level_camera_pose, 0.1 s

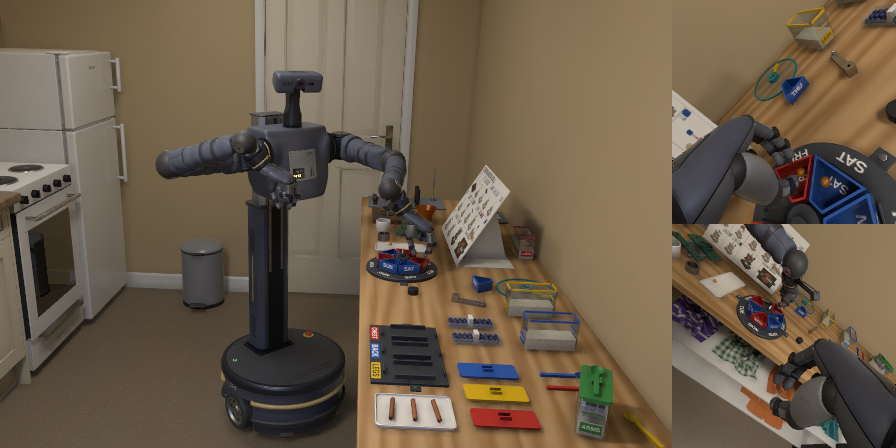R -142 511 1846, 6 100 2, 100 -6 2, 15, tips 15 32 124, 23 62 126, 7 62 125, -10 40 66, -22 39 59. L 286 670 1895, 4 100 -1, -95 4 30, 20, tips 15 -29 124, 24 -64 126, 6 -65 125, -10 -40 66, -21 -39 59. Base. Camera 744, 1 29 96, 100 -3 0
R464628712506600502600494502015t500500500i500500500m500500500r500500500l500500500 L571668724504600499405504530020t500500500i500500500m500500500r500500500l500500500 B500500500

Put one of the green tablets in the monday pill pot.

R464628712506600502600494502016 L573663733504600499403504525020r500500501l500500499
